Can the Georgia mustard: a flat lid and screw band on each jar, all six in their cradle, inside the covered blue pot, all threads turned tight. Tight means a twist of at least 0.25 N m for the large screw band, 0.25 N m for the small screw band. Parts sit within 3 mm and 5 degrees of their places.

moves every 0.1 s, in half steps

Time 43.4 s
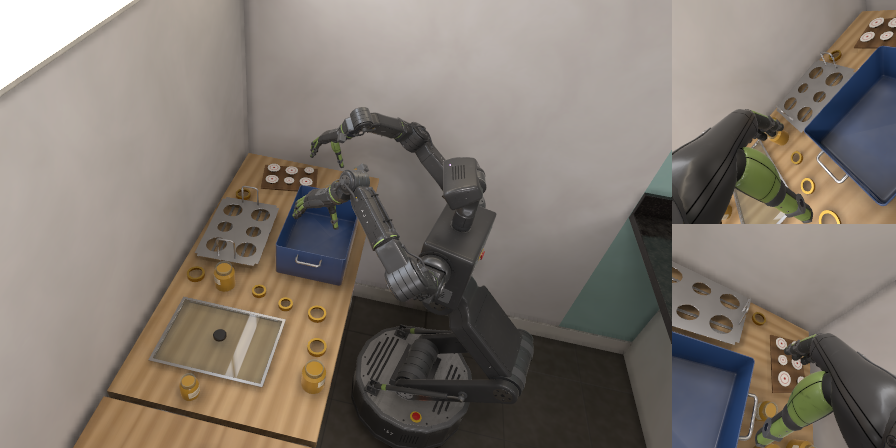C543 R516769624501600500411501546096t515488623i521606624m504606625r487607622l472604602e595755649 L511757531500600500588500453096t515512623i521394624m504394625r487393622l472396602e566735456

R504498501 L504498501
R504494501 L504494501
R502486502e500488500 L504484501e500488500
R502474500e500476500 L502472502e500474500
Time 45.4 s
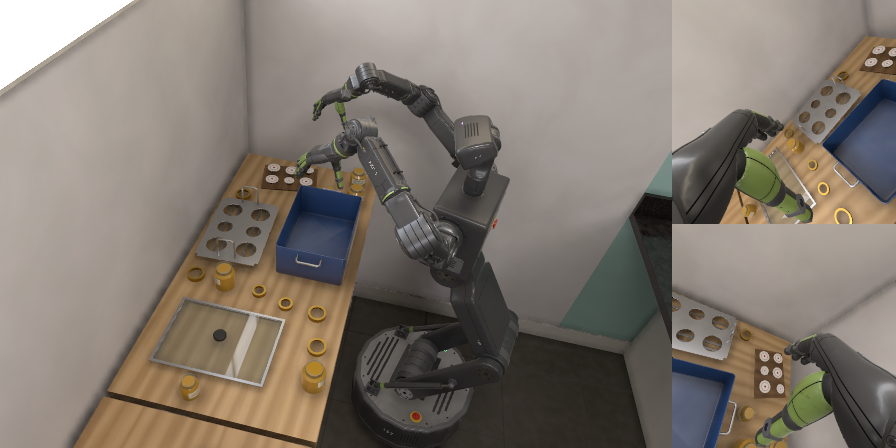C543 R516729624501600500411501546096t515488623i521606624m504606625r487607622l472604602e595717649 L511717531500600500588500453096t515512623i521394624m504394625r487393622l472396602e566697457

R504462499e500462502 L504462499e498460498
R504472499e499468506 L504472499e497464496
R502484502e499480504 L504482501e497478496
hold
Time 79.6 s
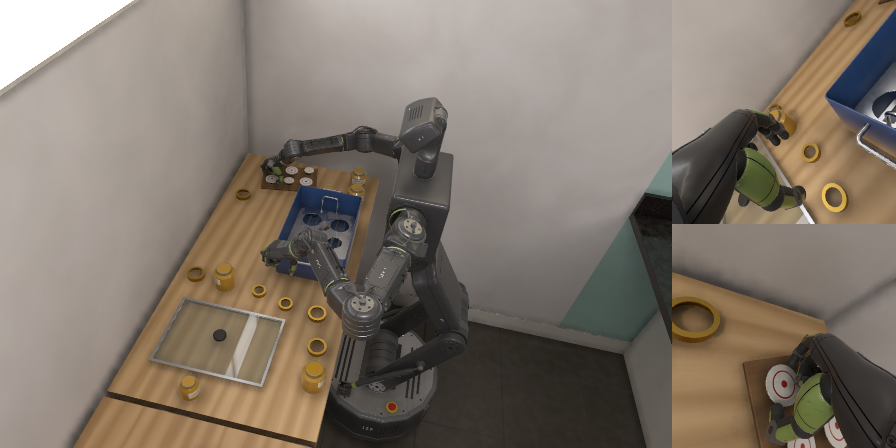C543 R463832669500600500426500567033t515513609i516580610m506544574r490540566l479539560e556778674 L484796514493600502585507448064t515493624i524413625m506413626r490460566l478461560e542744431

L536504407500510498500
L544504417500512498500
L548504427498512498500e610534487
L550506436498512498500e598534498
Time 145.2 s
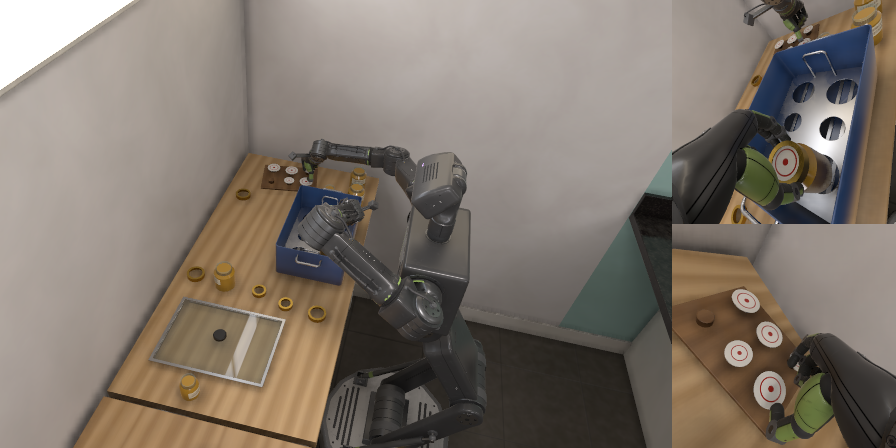C543 R498824670500600500470500595033t515514609i515580610m506544574r490540566l479539560e578764621 L524798556500600500555500416052t514487624i524422625m506421626r490457556l478458551e511712472

hold
R499494494 L499496494
hold
hold
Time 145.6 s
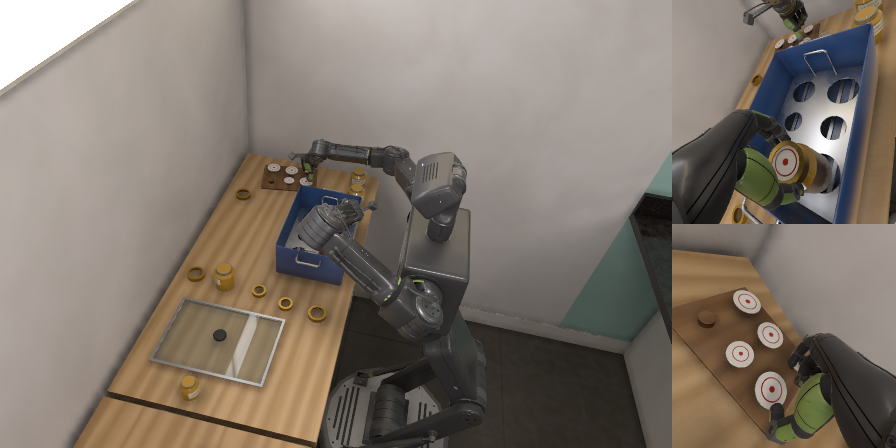C543 R498824669500600500469500595033t515514609i515580610m506544574r490540566l479539560e578764621 L523798556500600500555500416052t514487624i524422625m506421626r490457556l478458551e511712472

hold
hold
hold
R504510497 L504512499e489526506
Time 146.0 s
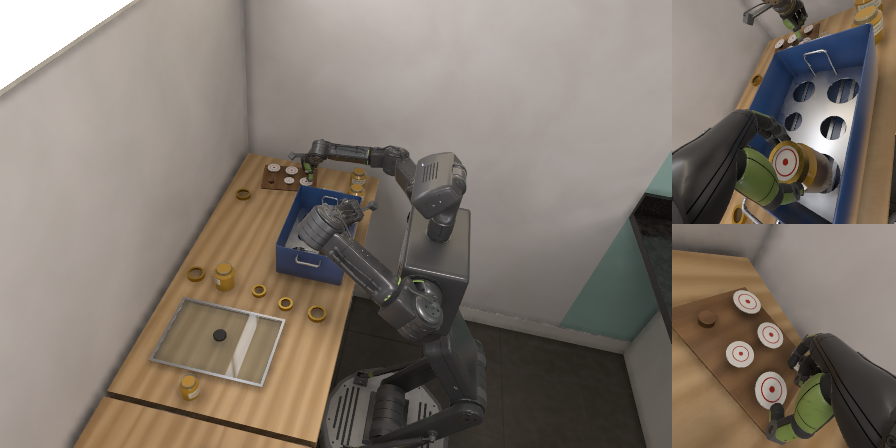C543 R498824669499600499469500595033t515514609i515580610m506544574r490540566l479539560e578764621 L523798556500600500554500416052t514487624i524422625m506421626r490457556l478458551e511712472

R504522499502500500500 L506528501e479548508
R504530499 L504536499e477560507
R504530497 L502538500e479562506
R504524497 L504536497e480562504
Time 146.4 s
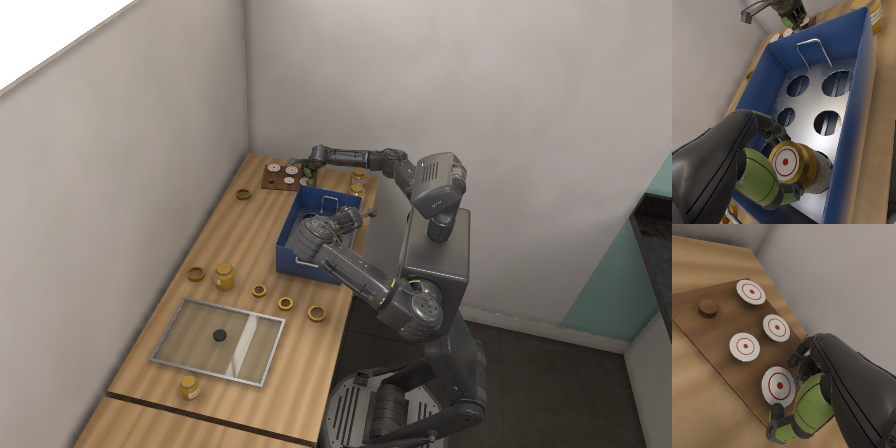C543 R498831669500600500469500595033t515514609i515580610m506544574r490540566l479539560e577766620 L524807556500600500555500416052t514487624i524422625m506421626r490457556l478458551e506724472

R502514498 L505532497e484558503
L504524497e488548500
L502516498e492536500
hold
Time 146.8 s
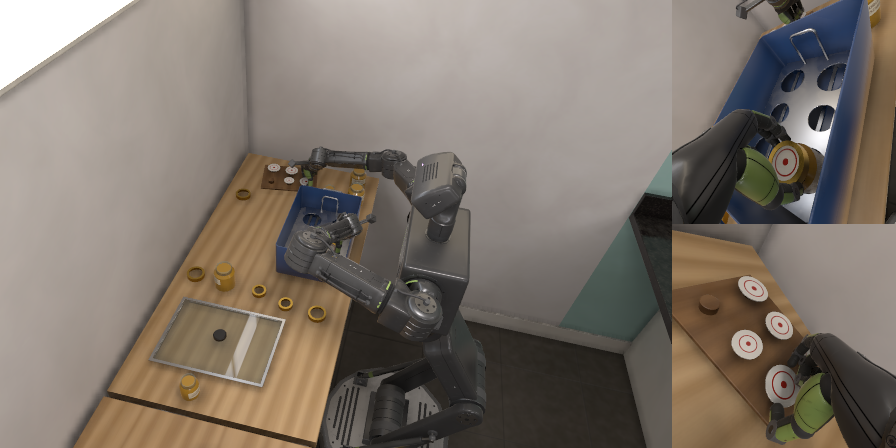C543 R498833670500600500469500595033t515514609i515580610m506544574r490540566l479539560e577767620 L524812556500600500555500416052t514487624i524422625m506421626r490457556l478458551e503734472

R504496497 L504500497
hold
hold
Lt503468493m501516495
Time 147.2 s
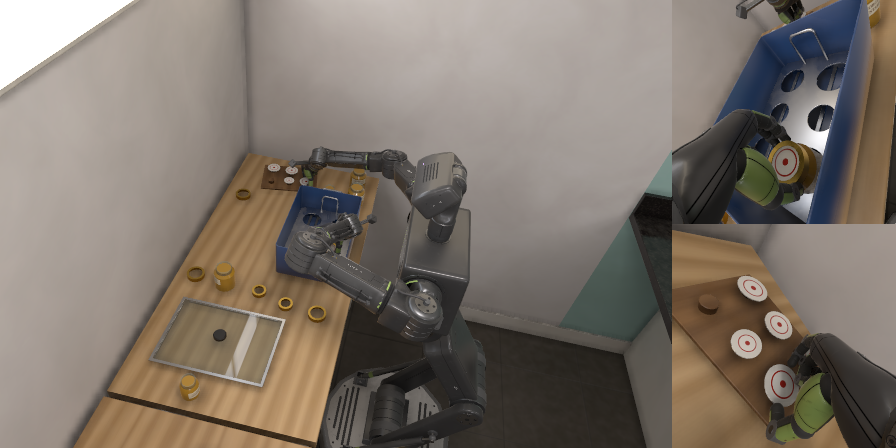C543 R498833670500600500469500595033t515514609i515580610m506544574r490540566l479539560e577767620 L524812556500600500555500416052t514487624i524422625m506421626r490457556l478458551e503734472

L502500498500502500500t502477496i498511498m501512497
Lt501493500i499503500m500503500e498510500
Lt500501500i500499500m499499500e495518497
Lt500503500i500496500m499496500e495522497
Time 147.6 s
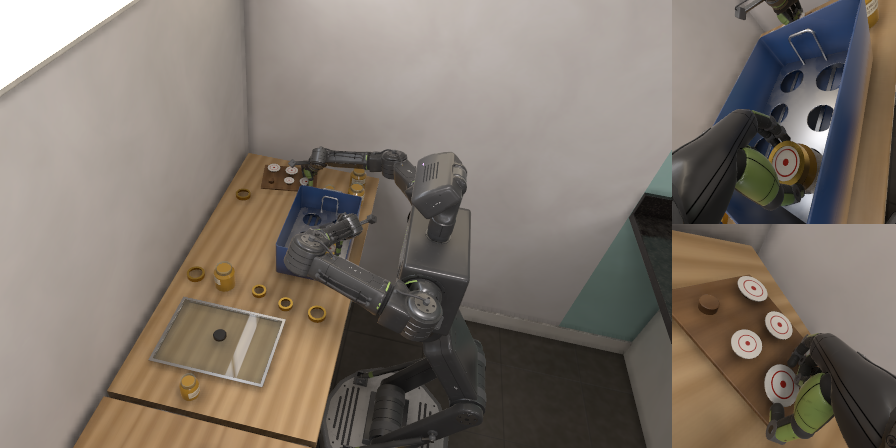C543 R498833670500600500469500595033t515514609i515580610m506544574r490540566l479539560e577766620 L524812556500600500554500416055t515490624i524420625m506420626r490457556l478458551e503736472

L501500496t500505500i500494500m500494500
Lt500511500i500487500m500487500r500501502l500501501
Lt500508500i500491500m501491500r500502506l501502505
Lt500504500r500501504l501501504
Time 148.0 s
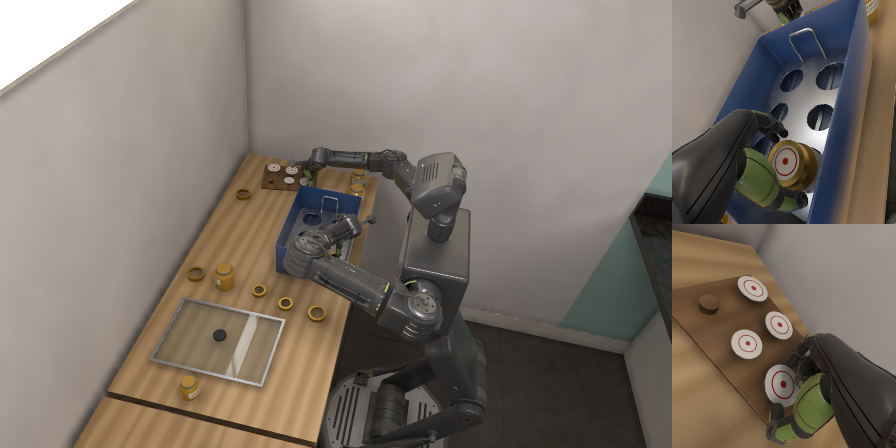C543 R498833670500600500469500595033t515514609i515580610m506544574r490540566l479539560e577767620 L524812556500600500554500416076t515499624i524409625m506408626r490459559l478460554e502738471

Lr500501506l500500504
Lt500493500i500507500m500507500r500501506l501501505e501510504
Lt500488500i500512500m500512500
L501498496t500489500i500512500m500512500e495522495
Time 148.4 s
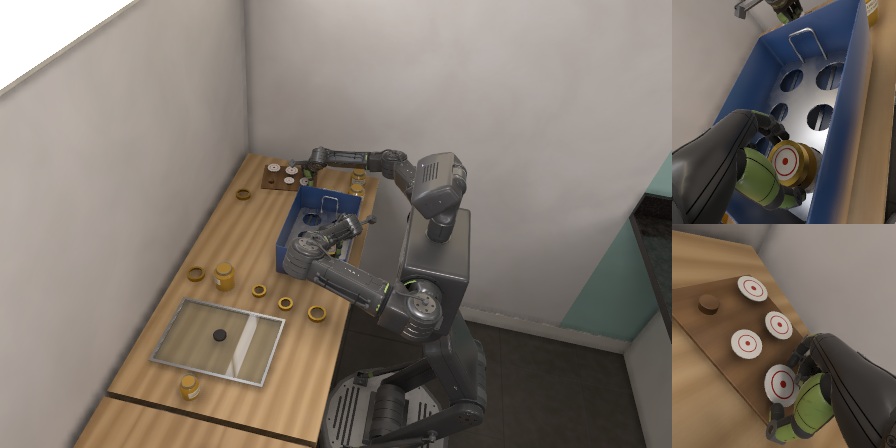C543 R498833670500600500469500595033t515514609i515580610m506544574r490540566l479539560e577767620 L524812556500600500554500416059t515491625i524418625m506417626r490460566l479461559e502739471

Lt500489500i500512500m500512500e495526495
Lt500501500i501500500m500501499
Lt501488499i499504499m500504498r500500498l500500499e498522498
Lt502475496i499509498m500509497r500500497l500500497
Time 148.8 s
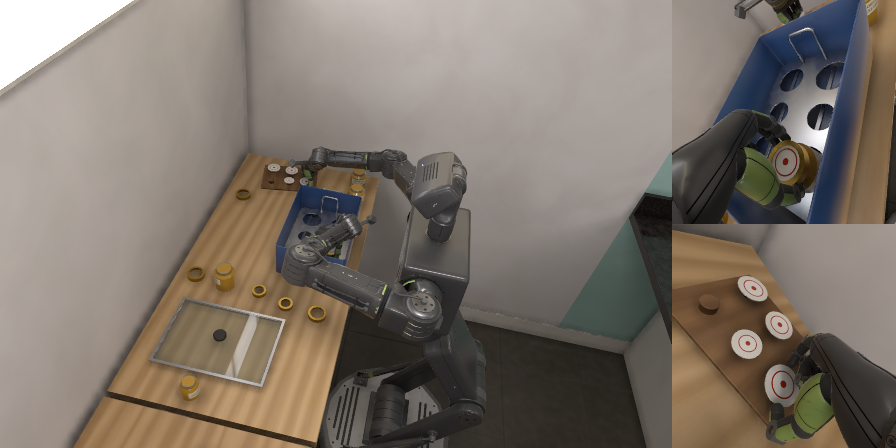C543 R498832670500600500469500595033t515514609i515580610m506544574r490540566l479539560e577766620 L524812556500600500554500416054t515489624i524421625m506420625r490460565l479461559e501743469

Lt502469494i498513498m499513497l501500497
Li499513498r500500497l501499497
Lt502469493i499517497m499517496r500500497l501499497
Lm500517496
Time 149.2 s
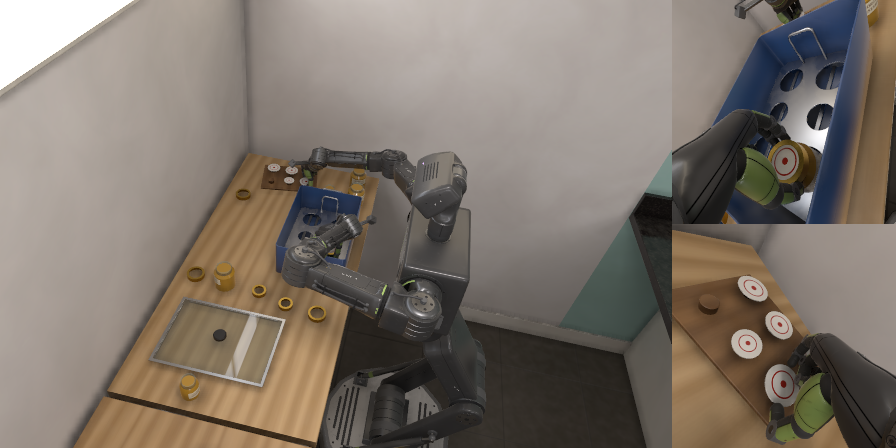C543 R498833670500600500469500595033t515514609i515580610m506544574r490540566l479539560e577766620 L524812556500600500554500416052t515487624i524421625m506420625r490460561l479460555e501744469

Lr500500497l500500498
L502494498l500500498e500516502
R502496498 Lr500499497l500499498e500522500
L500494498e498520498
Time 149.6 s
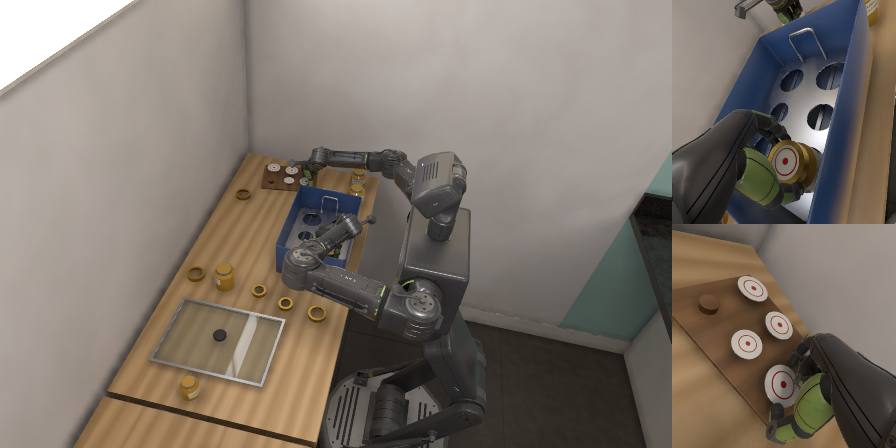C543 R498833670500600500469500595033t515514609i515580610m506544574r490540566l479539560e577766620 L524812556500600500554500416052t515487624i524421625m506420625r490460558l479460552e501746469

L500494498e500520498
L500498498r500499499l500499499e500522498
L502502498e503520504
Le500510500
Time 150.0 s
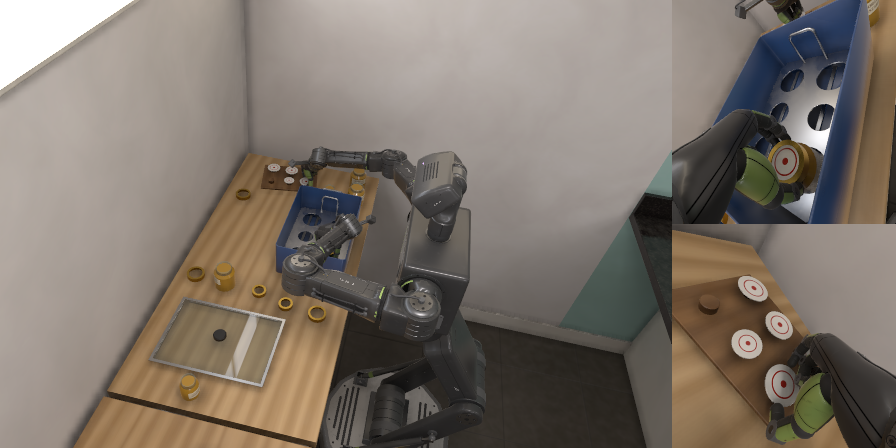C543 R498832670500600500469500595033t515514609i515580610m506544574r490540566l479539560e577766620 L523812556500600500554500416052t515487624i524421625m506420625r490459557l478458551e500751468

Lr500499499
hold
hold
hold
Lt502470494i498515498m500515496r500499499
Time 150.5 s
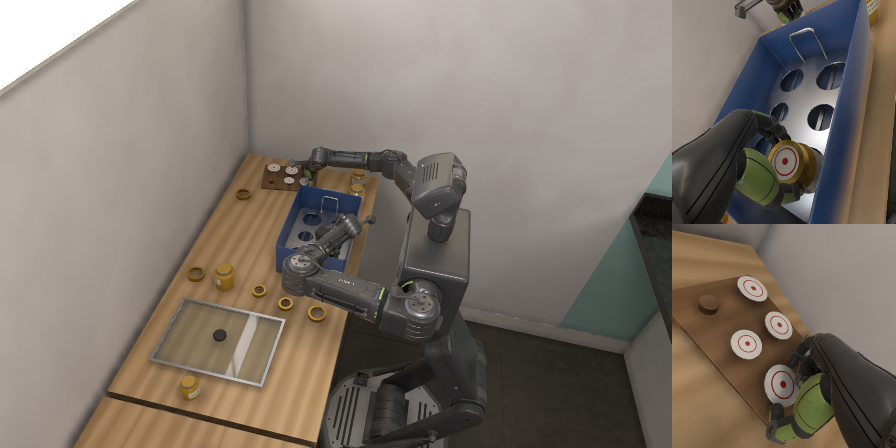C543 R498833670500600500469500595033t515514609i515580610m506544574r490540566l479539560e577767620 L523812556500600500554500416052t515487624i524421625m506420625r490458556l478458551e500751468

Lt501485498i499507499m500508498e503512504
Lt500501500i500499500m499500500r500501500
Lt500502500i500498500m500498500r500501500e502522502
Lt500504500i500496500m500496500
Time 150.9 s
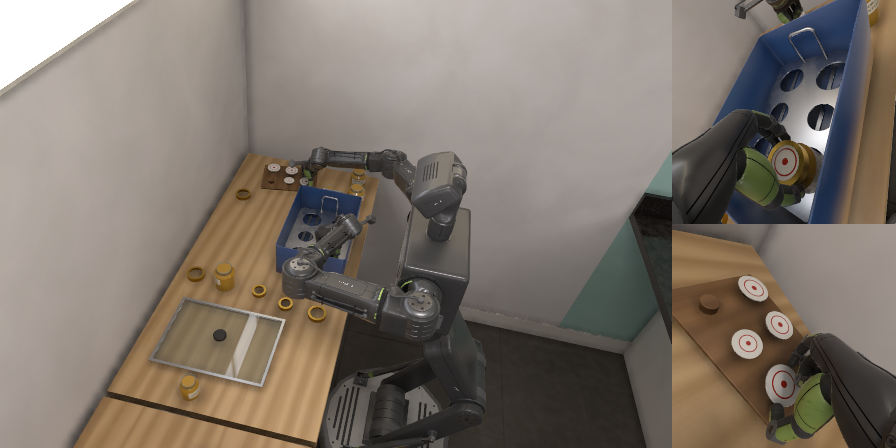C543 R498833670500600500469500595033t515514609i515580610m506544574r490540566l479539560e577766620 L524813556500600500554500416056t515490624i524419625m506418625r490458556l478458551e500753467

Lt500510500i500489500m500488500r500501502l500501501
Lt500510500i500489500m500488500r500501506l501503503
Lt500506500i500493500m500494500l501502505
Lt501501500l500501503
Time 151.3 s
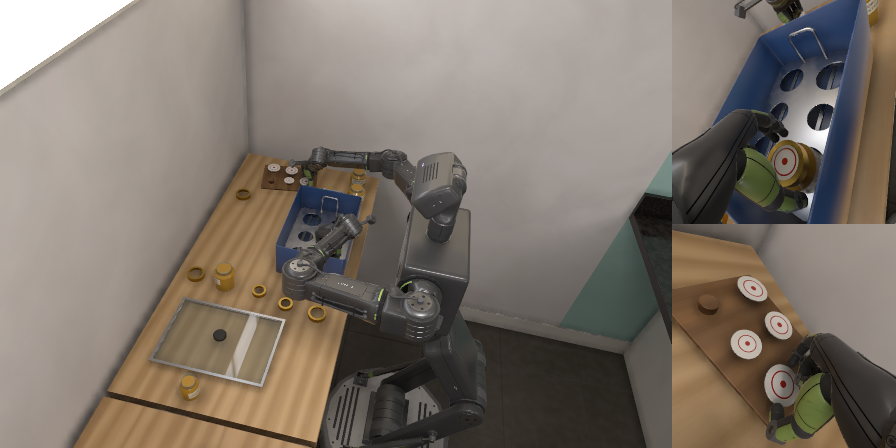C543 R498833670500600500469500595033t515514609i515580610m506544574r490540566l479539560e577767620 L524812556500600500554500416076t514499624i524409625m506408625r490459562l479461555e500754467

Rt501504497i501495497 L502498498r500500502l500500502
R502496498500500498500 Lt500499500r500500502l500500502
Rt501504498 Lt500499500
Rt499500500i500501500 Lr500500502
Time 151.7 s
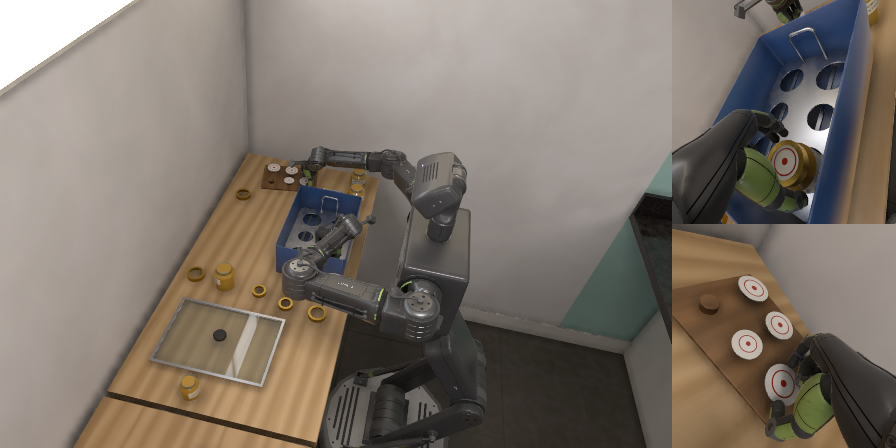C543 R498832670501600500469500595029t517516607i516578608m506544574r490540566l479539560e576767619 L524812556500600500554500416075t515498624i524409625m506408625r490459564l478461557e500754467

Rt499502500i500498499m500500498r500500499l500500499 Lr500500502l500500502
Rt499503500i500497499m500500497r500500497l501500497
Rt501505499i501495499m500500497
Rm500500497r500500497l501501497
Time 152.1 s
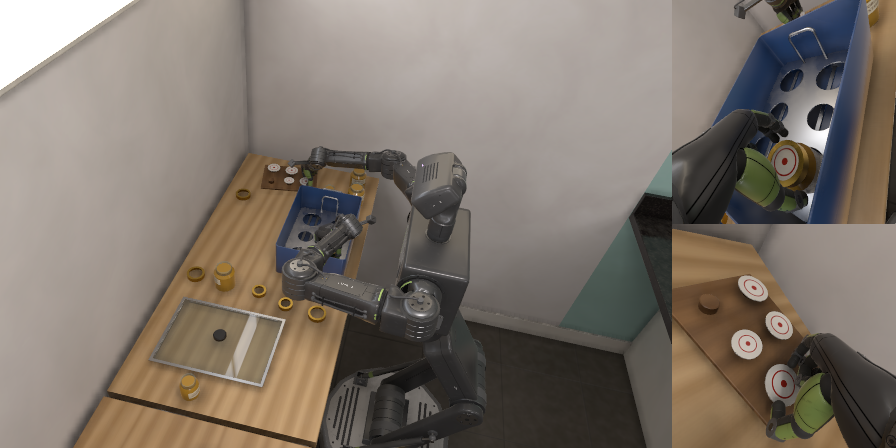C543 R498832670501600500469500595029t516516607i516577608m506544571r490540563l479539557e576767619 L524812556500600500554500416075t515498624i524409625m506408625r490459565l478461559e500754467

Rt501505498m500500497r500500497l501500497
Rm500500497
Rm500500497r500500497l500500498
hold
Rt499504499m500500497r500501498l500501499
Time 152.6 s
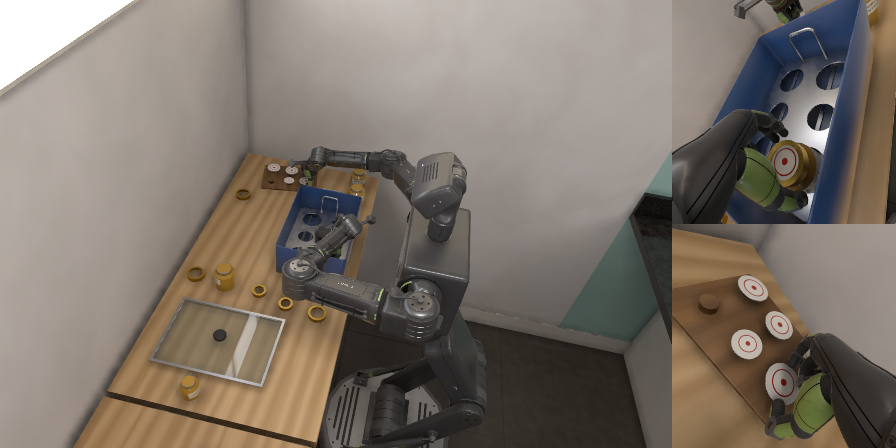C543 R498833670501600500469500595029t517518607i516578608m506544567r490540559l479539554e576767619 L524812556500600500554500416075t515498624i524409625m506408625r490459565l478461559e500754467

hold
hold
R501480496i501494498r499501499l500501499
R501460496 L502496498e503510504
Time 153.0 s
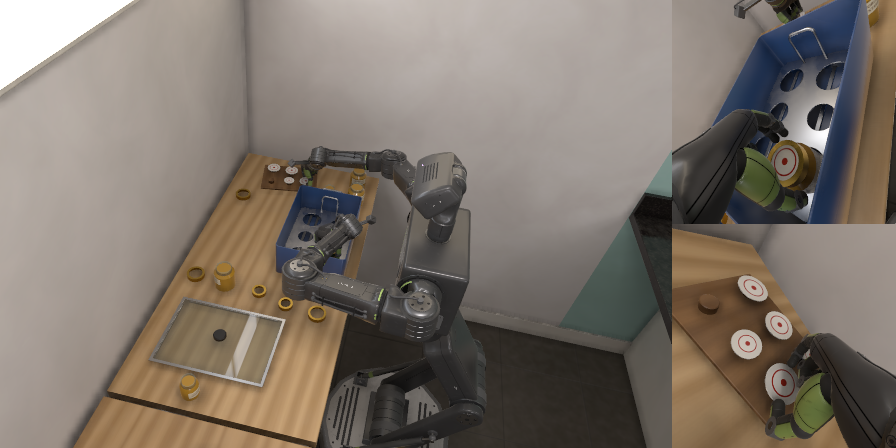C543 R498831670501600500469500595029t517517607i516578608m506544565r490541558l479540553e577766620 L524812556500600500554500416075t515498624i524409625m506408625r490459565l478461559e500754467

R501434494 L502482498e502518500
R495416485500498500500 L502466498e502514502
R487406468500494500500 L501442496e501490504
R477408448500490500500 L501426496e499466504
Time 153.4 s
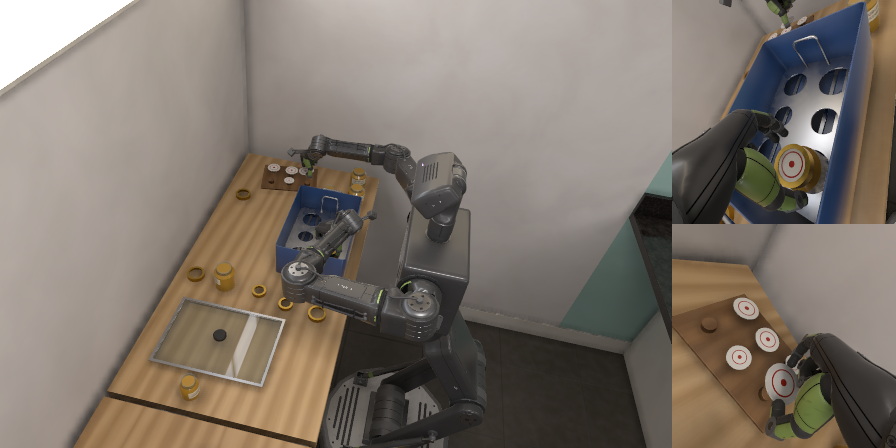C543 R497816667501600500468500595029t517517607i516578608m506544565r490541558l478541552e579761621 L524806556500600500554500416075t515498624i524409625m506408625r490459565l478461559e500756467

R469422427500488500500 L498424492e496444499
R461442412500484500500 L493436485
R455462403500482500500 L481458465
R453474400500482500500 L466480444
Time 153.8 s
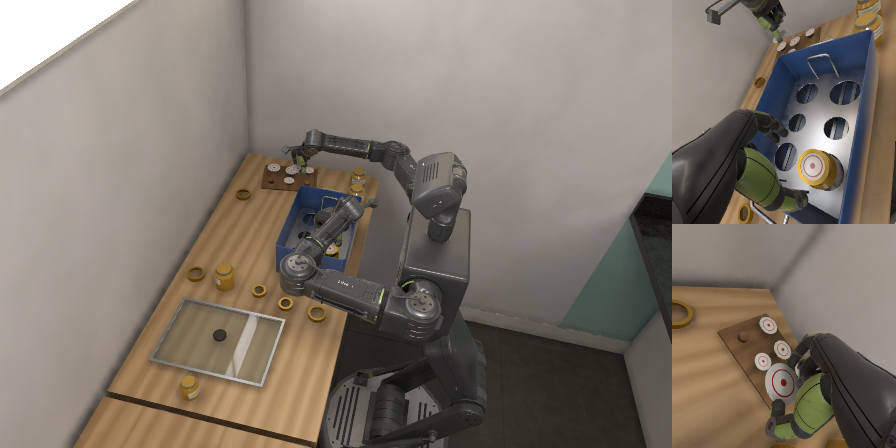C543 R489803650500600501458500591029t517517607i516578608m506544565r490541558l478541552e576759621 L521793553499600500554500416075t515498624i524409625m506408625r490459565l478461559e498747463

R452486396500482500500 L453496422
R454492395500482500500 L446502409
R454498395500482500500e456506483 L443504403
R454502397500482500500e451504480 L443504402e495516389
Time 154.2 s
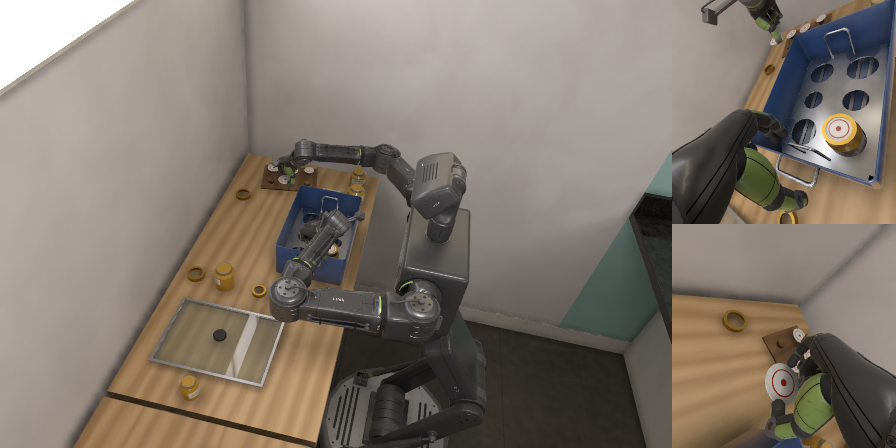C543 R478802627500600501446500584029t517517607i516578608m506544565r490541558l478541552e568761618 L510793535499600500554501416075t515498624i524409625m506408625r490459565l478461559e494748442

R454502397498482500500 L441504402
R454502397498482498500 L441506404
R454500397500480500500 L441504404
R454502397500480500500 L444504405
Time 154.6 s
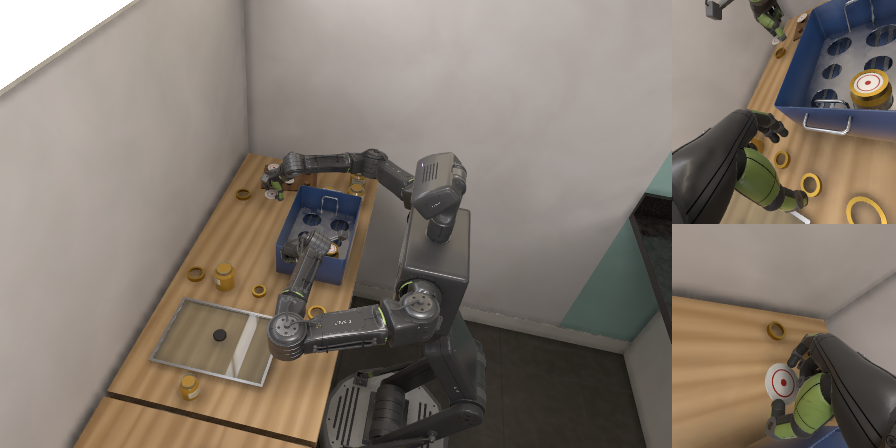C543 R468803606501600500435500576029t517517607i516578608m506544565r490541558l478541552e556763612 L497794514499600500554501416075t515498624i524409625m506408625r490459565l478461559e497751417

R454502397500482500500 L450502416
R452502398500482500500e439506453 L459502429
R454502397500482500500e441500451 L469502447
R454502397500482502500e442502447 L479500466
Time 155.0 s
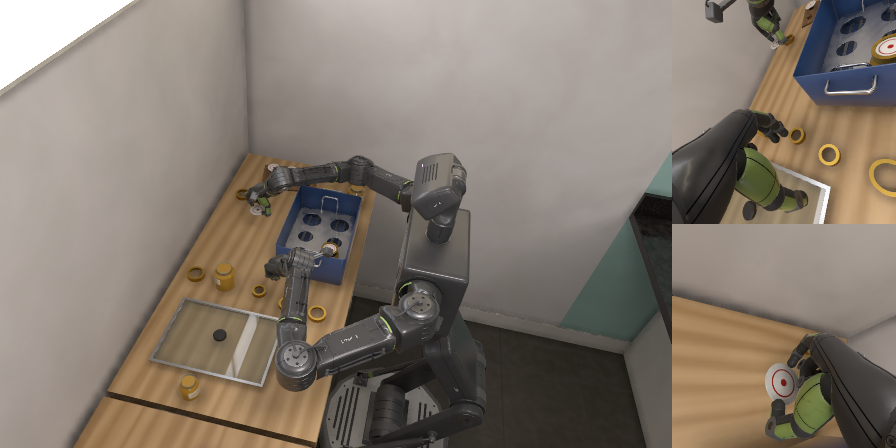C543 R457804584501600500425501566029t517517607i516578608m506544565r490541558l478541552e544764603 L487795499499600500554501416075t515498624i524409625m506408625r490459565l478461559e503752402

R454502397500482502500e443502440 L490498482
R455502399498482500500
R455502399498482500500
R455504399500482500500
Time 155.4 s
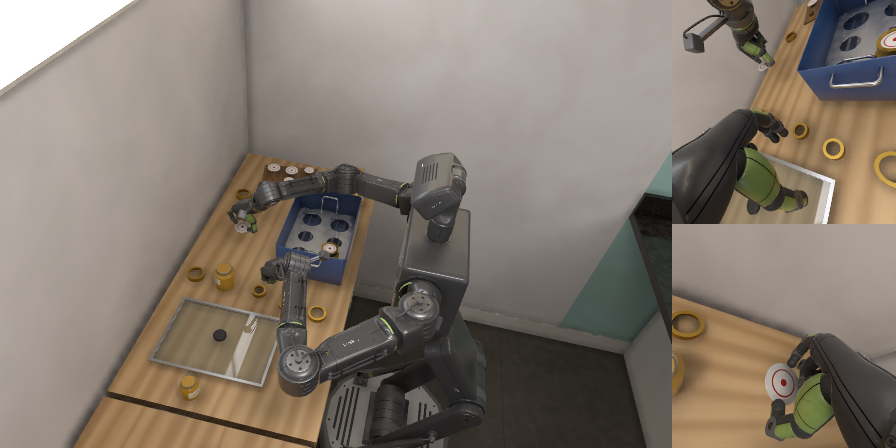C543 R447805562501600500417501556029t517517607i516578608m506544565r490541558l478541552e532765589 L486795497499600500554501416075t515498624i524409625m506408625r490459565l478461559e504752399

R455502399500484502500
R457504403500486502500
R465516417500490502500e467496427
R473528436
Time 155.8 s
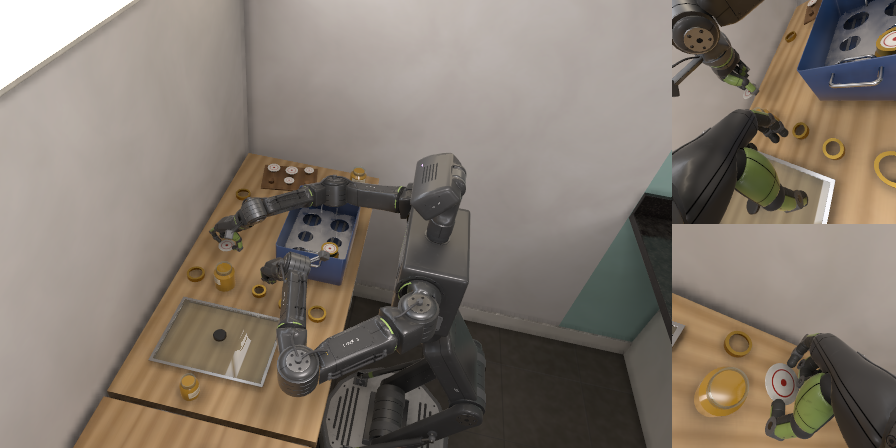C543 R437807541501600501411500547029t517517607i516578608m506544565r490541558l478541552e523764573 L486795497499600500554501416075t515498624i524409625m506408625r490459565l478461559e504752400

R484532462500498500500
R494530483
R502518498
hold
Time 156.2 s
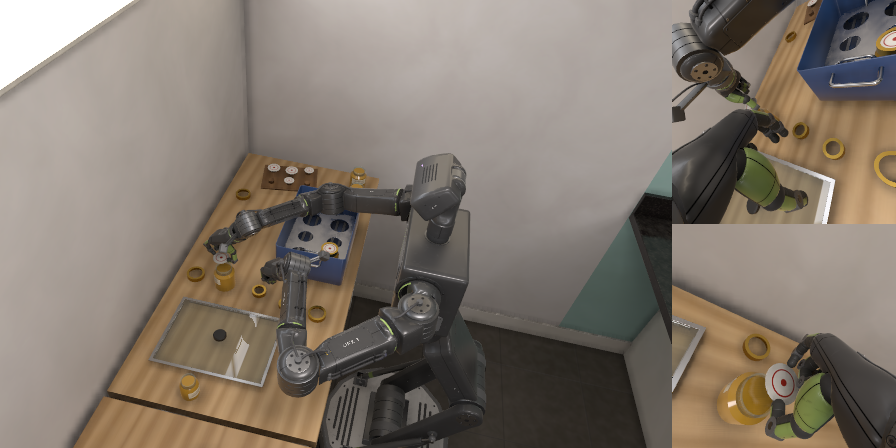C543 R435813536501600501411501546029t517517607i516578608m506544565r490541558l478541552e522766566 L486795497499600500554501416075t515498624i524409625m506408625r490459565l478461559e504752400

R503498504
hold
hold
hold
L503498504
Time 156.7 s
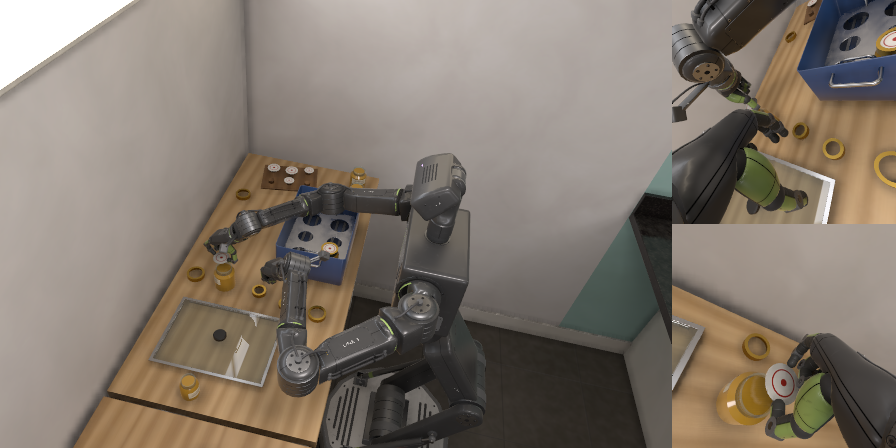C543 R435813536501600501411501546029t517517607i516578608m506544565r490541558l478541552e522766566 L486795497499600500554501416075t515498624i524409625m506408625r490459565l478461559e504752400

R505498503 L505498505
R505498505
L502498502500500498500
L502498502
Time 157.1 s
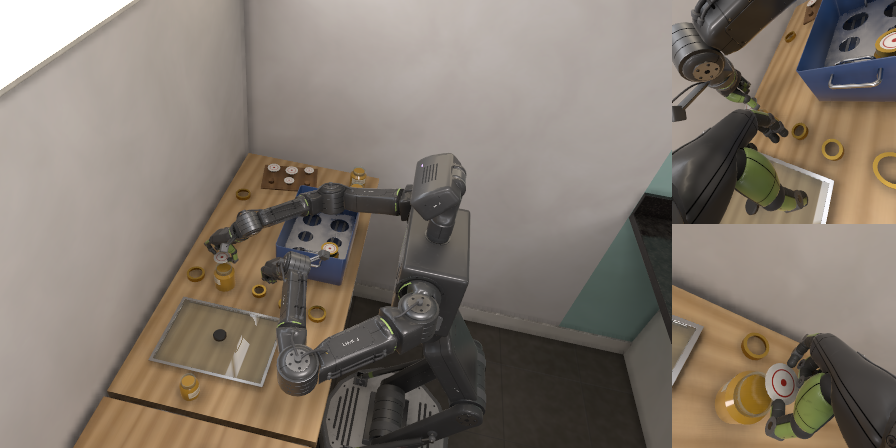C543 R435813537501600501411500546029t517517607i516578608m506544565r490541558l478541552e522767567 L486795497500600500554500416075t515498624i524409625m506408625r490459565l478461559e504752400

hold
R505496493
R510496478
R514496469
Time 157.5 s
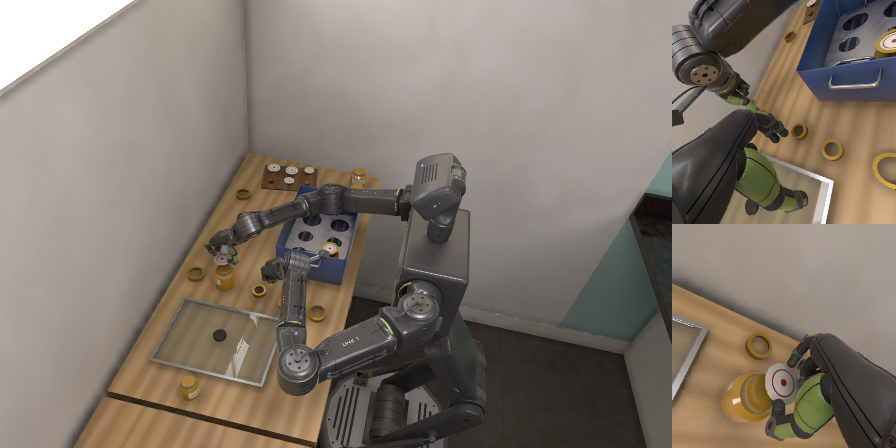C543 R436813534501600501411501546029t517517607i516578608m506544565r490541558l478541552e522767566 L486795497500600500554500416075t515498624i524409625m506408625r490459565l478461559e504752400

R516496468
R512498477t498504499r500501499
R506504491
R504508499
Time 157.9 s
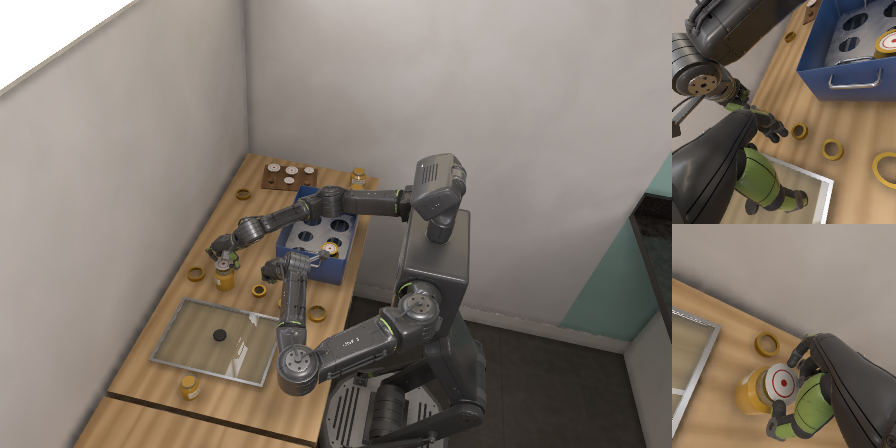C543 R437814529501600501411500546029t515517607i516578608m506544565r490542557l478541552e521767564 L486795497500600500554500416075t515498624i524409625m506408625r490459565l478461559e504752400

R502510502
R502510502
R502508502
hold
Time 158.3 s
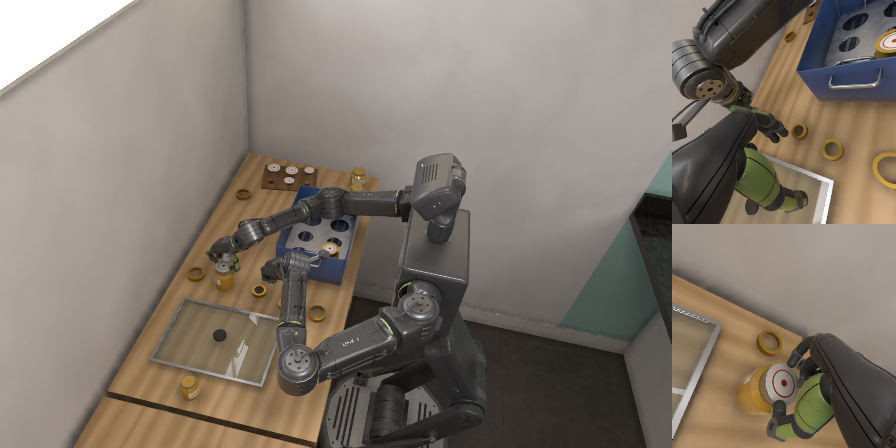C543 R437816529501600501411501546029t515517607i516578608m506544565r490542557l478541552e521769564 L486795497500600500554500416075t515498624i524409625m506408625r490459565l478461559e504752400

hold
hold
Rt500502500i500497499 L491496486
Rt501500500i500499500 L477494466
R504498501t500498501i500502504 L460492447e524488458
